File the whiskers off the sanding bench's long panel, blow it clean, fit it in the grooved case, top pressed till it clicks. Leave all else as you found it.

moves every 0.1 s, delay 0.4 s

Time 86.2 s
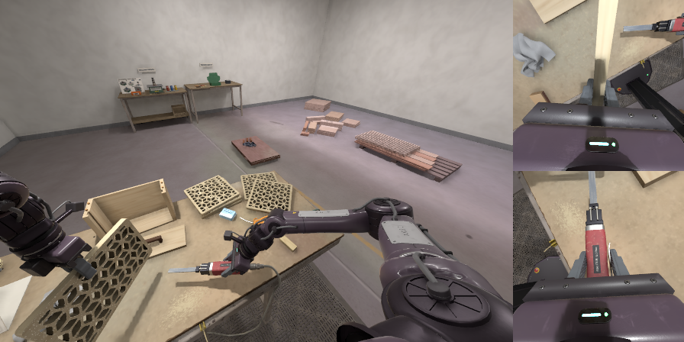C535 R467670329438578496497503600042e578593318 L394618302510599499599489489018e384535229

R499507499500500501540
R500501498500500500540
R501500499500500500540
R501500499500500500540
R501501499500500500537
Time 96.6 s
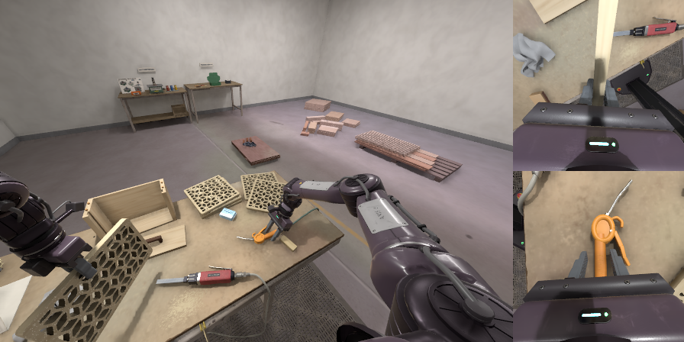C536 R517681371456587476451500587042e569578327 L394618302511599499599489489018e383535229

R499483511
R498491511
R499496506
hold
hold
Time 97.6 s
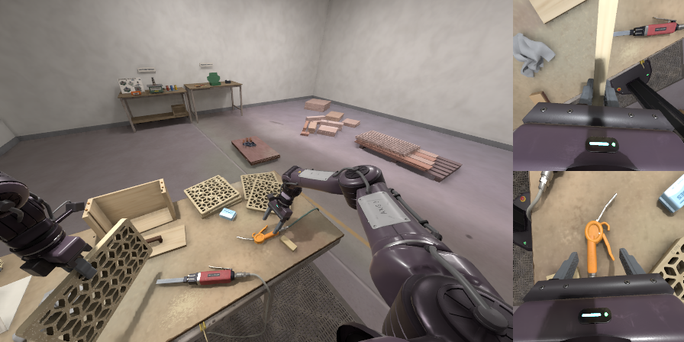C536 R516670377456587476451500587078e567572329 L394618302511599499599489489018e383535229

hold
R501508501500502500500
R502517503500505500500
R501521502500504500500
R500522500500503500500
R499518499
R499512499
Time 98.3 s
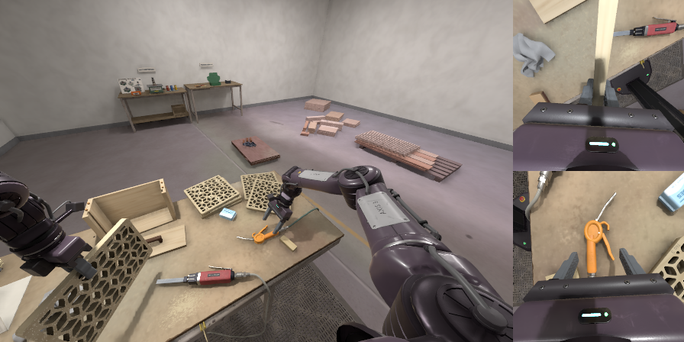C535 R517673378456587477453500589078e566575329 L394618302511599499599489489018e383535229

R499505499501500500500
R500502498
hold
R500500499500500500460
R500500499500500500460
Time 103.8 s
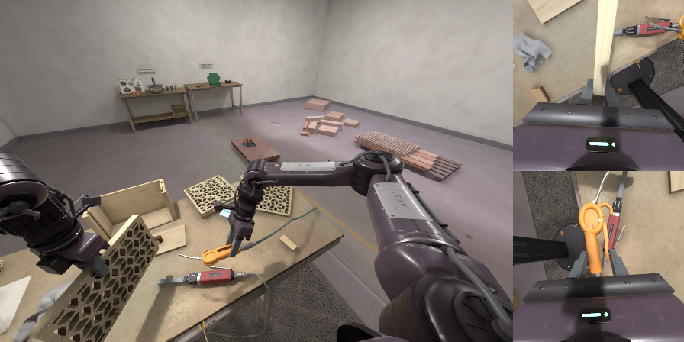C535 R479640330467588465465523591041e570562329 L406612300502600500599498489018e387528229

R497500478499495500500
R496500479499495500500
R496500480499495500500
R496501481499496500500
R496501481499496500500
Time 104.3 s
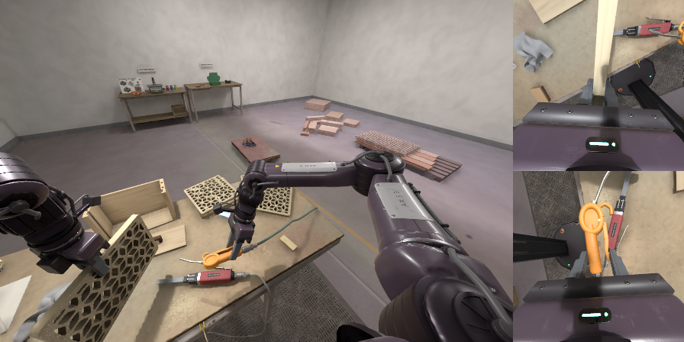C536 R479640325469588464462523590041e570562329 L406612300502600500599498489018e387528229

R496500482500496500500
R496500483500496500500
R496500483499496500500
R496500483499496501500
R495501482500496501500
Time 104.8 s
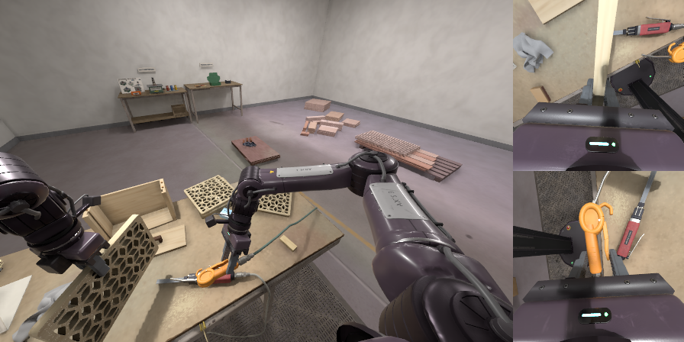C535 R477640315473588460453524585041e567563329 L406612300502600500599498489018e387528229

R495501482500496500500
R495500482499496500500
R494500480499496500500
R494501479499496500500e488496502
R493501478499495500500e485495503
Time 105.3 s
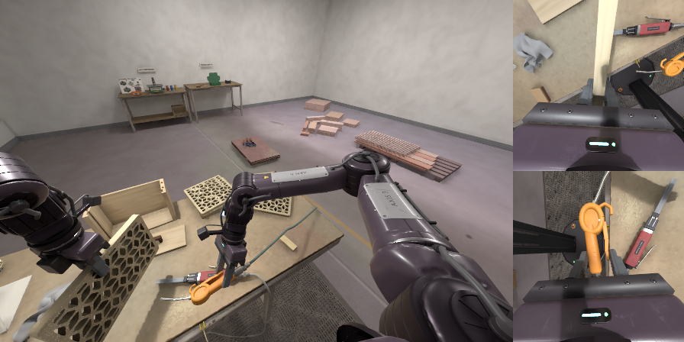C535 R475640306476587457446524580041e563564330 L406612300502600500599498489018e387528229

R493499478499495501500
R496490486500497503500
R499481497501500505500
R504484510501503504500
R507494518500505502500 L501500499
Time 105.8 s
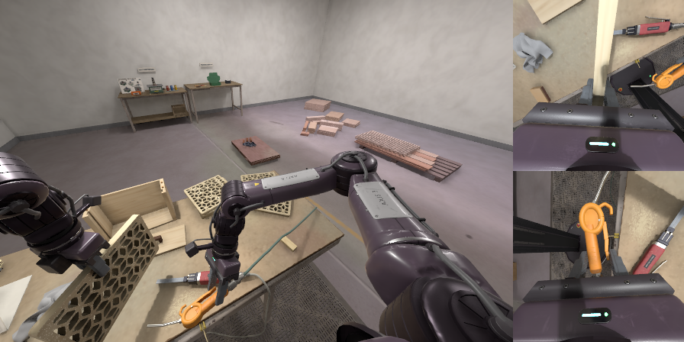C535 R471641295481586454438526574041e557564331 L406612300502600500599498489018e387528229

R507499521500506501500
R506501521500506500500
R506501519501506500500
R506500517501506500500
R505499516500505500500
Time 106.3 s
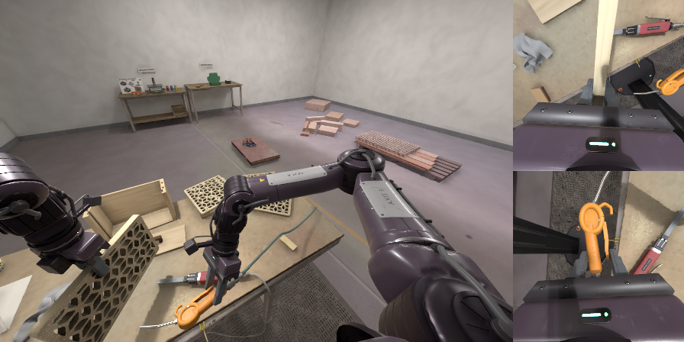C535 R472635298474586455439522576041e564562331 L406612300502600500599498489018e387528229

R505500516500505500500
R505500516501505500500
R504500516501505500500
R504500516500505500500
R504500516500505500500
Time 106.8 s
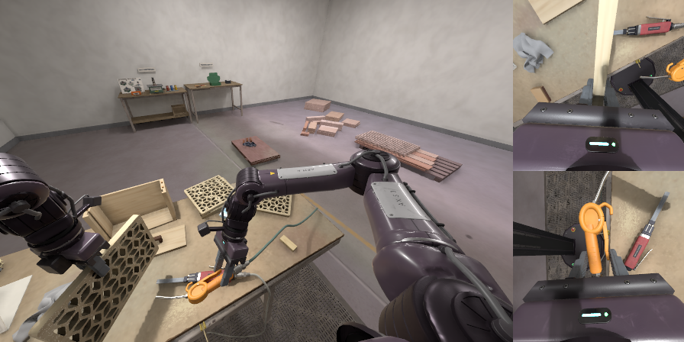C535 R475635308470586458447522582041e570562329 L406612300502600500599498489018e387528229

R503500516501505500500
R503500517501505500500
R504500517501505500500
R504500518500506500500
R503500519500506500500
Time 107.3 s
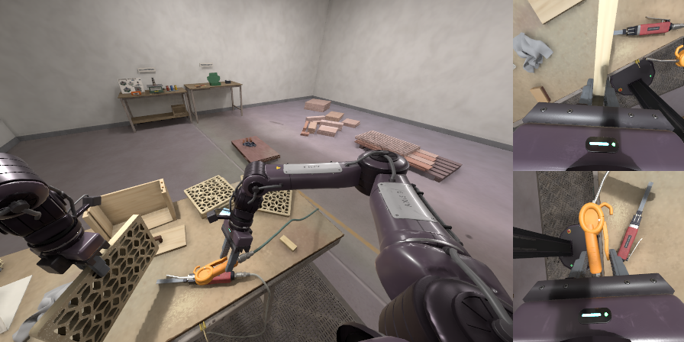C535 R478635318467586462455521587041e573561328 L406612300502600500599498489018e387528229

R503498519501506501500
R501489512501504503500
R500481502501501505500
R498486489501497504500
R497495480500495502500
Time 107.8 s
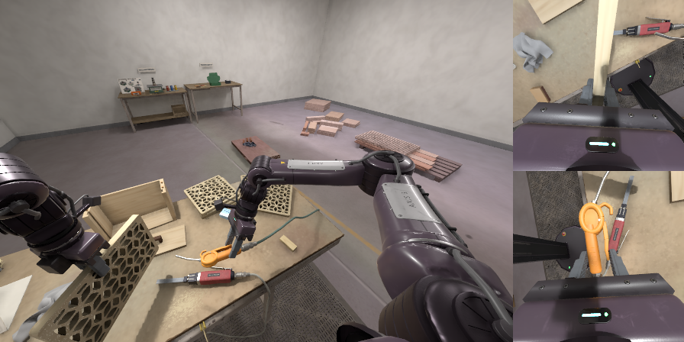C535 R480634328463587466463521591041e575561327 L406612300502600500599498489018e387528229

R496500478500495501500e497494501
R496501479500495500500
R496500480499496500500
R496500481499496500500
R497501482500496500500
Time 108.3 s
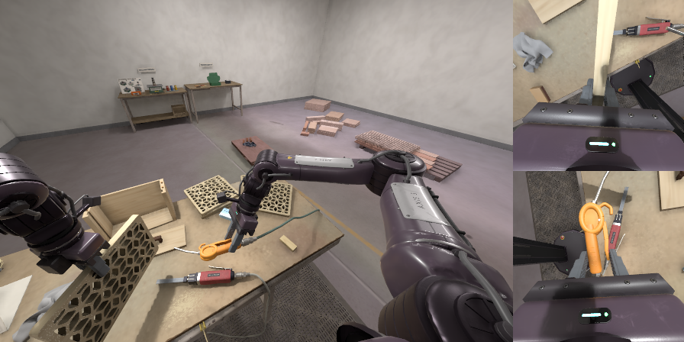C535 R479628325460585465459517590041e578560326 L406612300502600500599498489018e387528229

R496500483500496500500
R497500489
hold
R500500499500500500500
hold
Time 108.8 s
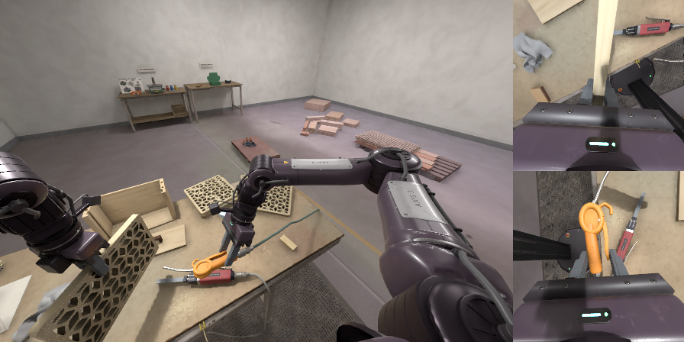C535 R477628315463585462451518586041e575559327 L406612300502600500599498489018e387528229

R500500498
R498500492500499500500
R496500486500497500500
R495501482500496500500
R495501481500496500500
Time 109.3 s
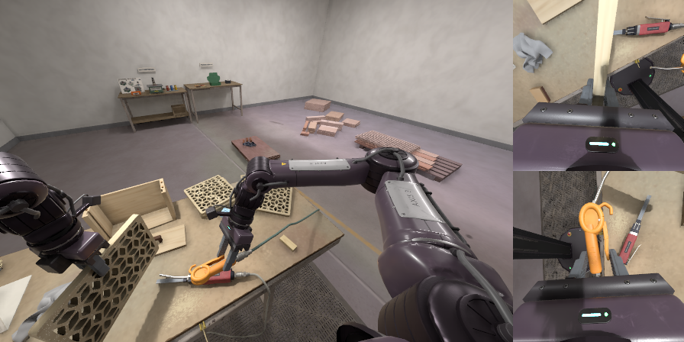C535 R476628313464585461450518585041e575559327 L406612300502600500599498489018e387528229

R495500482500496500500
R495500481500495500500
R495500480500495501500
R494500480500496501500
R493500478500495500500
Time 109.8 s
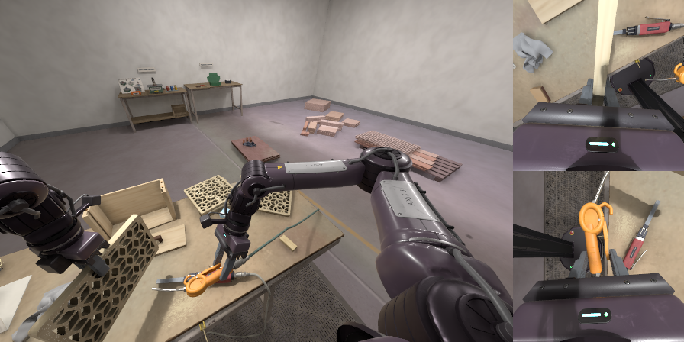C535 R474628306467585458444518581041e571560329 L406612300502600500599498489018e387528229

R492498478500495500500
R494489486500497503500
R498480496500500506500
R504485509500503504500
R507495518500505502500
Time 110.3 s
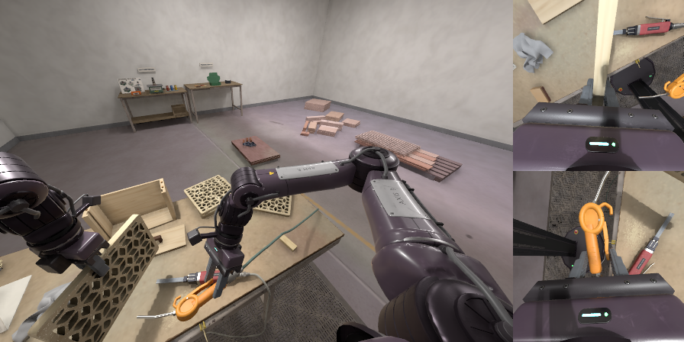C535 R471628295471585455436518575041e564560330 L406612300502600500599498489018e387528229

R507500521500506501500
R506501520499506500500
R506501519499506500500
R506501517500505500500
R506501516500505500500
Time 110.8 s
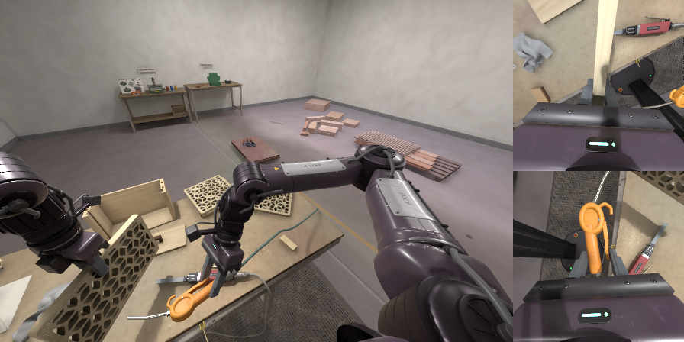C535 R472622298465583456437514577041e572559328 L406612300502600500599498489018e387528229

R505500516500505500500
R504501516500505500500
R504501516500505500500
R504500516500505500500
R504500515500505500500e504493499
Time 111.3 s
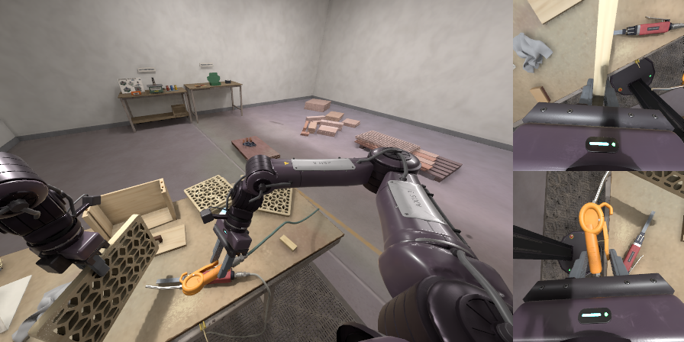C535 R475622308461583459445515582041e577559326 L406612300502600500599498489018e387528229

R504500516500505500500
R504500517500505500500
R503501517500505500500
R503500517500506500500
R504500519500506500500
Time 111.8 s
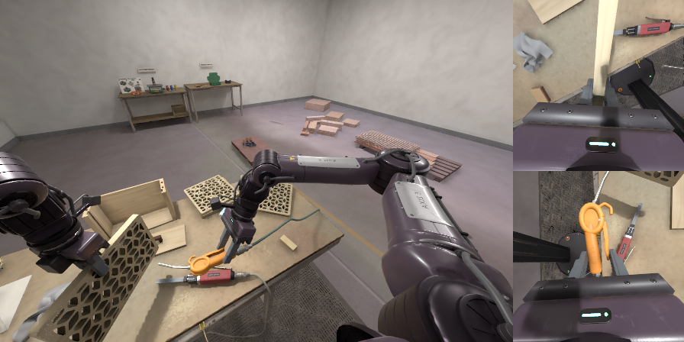C535 R477623318458583463453515587041e580559325 L406612300502600500599498489018e387528229

R503498519500506501500
R501490512500504503500
R499482501501501505500
R497486489501498504500
R496495480501495501500
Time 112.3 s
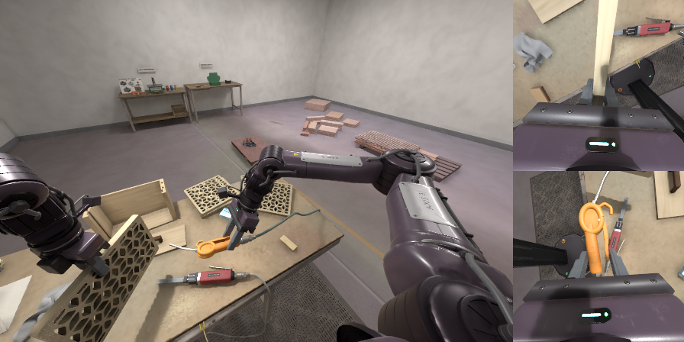C535 R479623329454582467461515591041e582559324 L406612300502600500599498490018e387528229

R496500478501495500500
R496500480500495500500
R496500480500495500500
R496500481500496500500
R496500481500496501500
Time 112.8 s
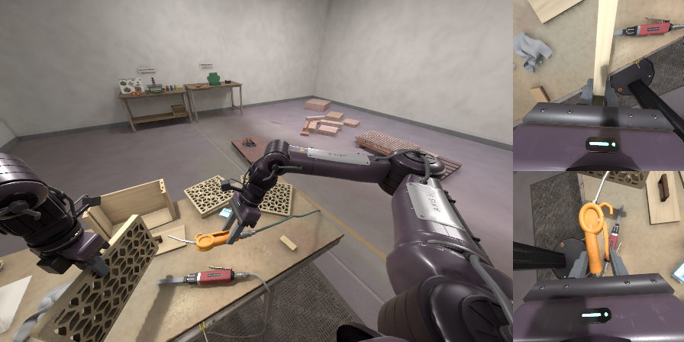C535 R478617325451581466458512590041e583558323 L406612300502600500599498490018e387528229

R496500482500496501500
R496500483501496500500
R496500483501496500500
R496500482500496500500
R495500482500496500500
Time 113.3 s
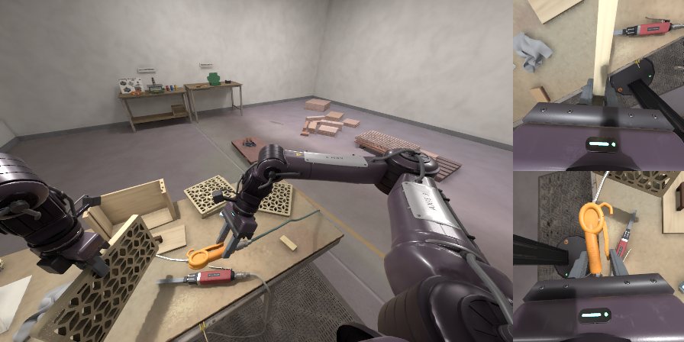C535 R476617315454581462450512586041e581559324 L406612300502600500599498489018e387528229

R495500481500495500500
R495500481500495500500
R494500481500496500500e491493505
R494499479501496500500
R494499478501495500500
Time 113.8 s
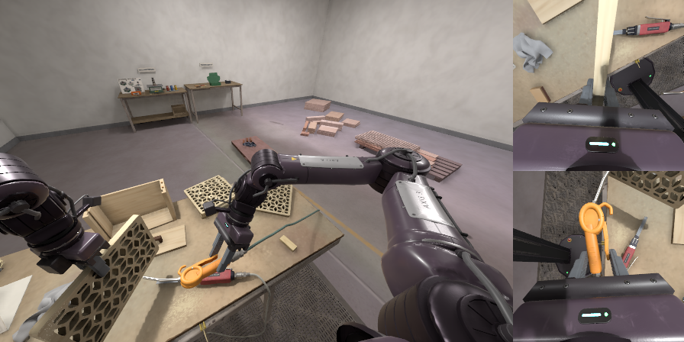C535 R473617306458581459442511581041e577559326 L406612300502600500599498489018e387528229

R493500478500495501500
R495500486500497500500
R498500495
hold
hold
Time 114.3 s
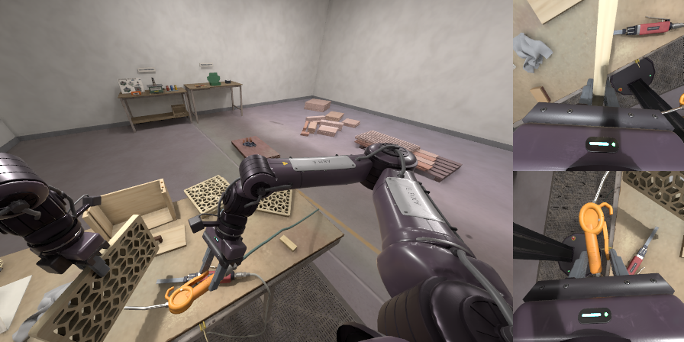C535 R470617295463582456435510575041e571557328 L406612300502600500599498489018e387528229

hold
hold
hold
hold
R516501500 L501500499500491500500e504495503
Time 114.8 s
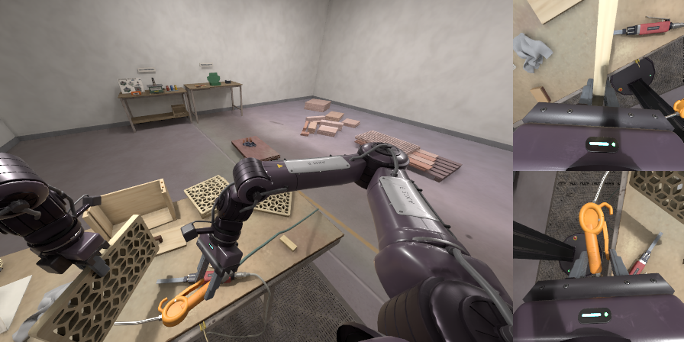C535 R469617293464582455433510574041e570557329 L406612300502600500599498489018e387528229

R532503501501500500500 L501500500500480500500e507491504
R538504502 L502499502500467500500
R537504502 L503499503499456500500e502500506
R525503501 L501500503499449500500e506495507
R513502501 L500500504499445500500
